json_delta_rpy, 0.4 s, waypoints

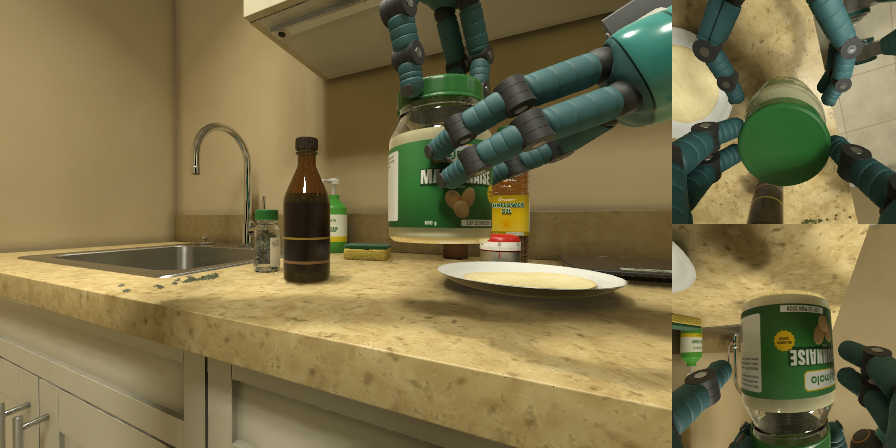R 458 61 130, 21 89 -40, -97 23 0, 83, tips 0 -50 145, 12 50 147, -12 50 147. L 464 93 197, 0 0 -100, -94 34 0, 62, tips 0 41 145, 12 -38 147, -12 -39 147. Camera 178 42 87, 88 47 -1, 47 -88 0

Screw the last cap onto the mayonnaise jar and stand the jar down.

{"right": {"position": {"x": -0.9, "y": 0.0, "z": -1.4}, "rotation": {"roll": -0.1, "pitch": 0.1, "yaw": 0.1}, "grip": 0.82, "thumb": {"thumb_x": 0.0, "thumb_y": -11.2, "thumb_z": 1.0}, "index": {"index_x": 0.0, "index_y": 9.9, "index_z": 0.0}, "middle": {"middle_x": 0.0, "middle_y": 9.5, "middle_z": 0.1}}, "left": {"position": {"x": 13.2, "y": 56.2, "z": -13.2}, "rotation": {"roll": 0.4, "pitch": 0.2, "yaw": 11.4}, "grip": 0.38, "thumb": {"thumb_x": 0.0, "thumb_y": -31.4, "thumb_z": -7.9}, "index": {"index_x": 0.0, "index_y": 24.7, "index_z": -5.1}, "middle": {"middle_x": 0.0, "middle_y": 25.9, "middle_z": -5.3}}}
